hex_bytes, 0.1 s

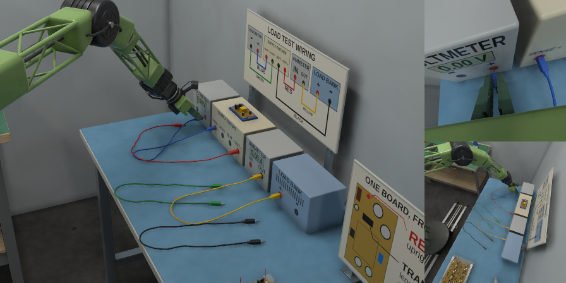R -26 975 1853, 61 74 29, 42 0 -91, 10. Base. Camera 1015, 1 50 87, 100 -2 0

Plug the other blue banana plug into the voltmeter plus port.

8378038397FA8157FBFF2800800800
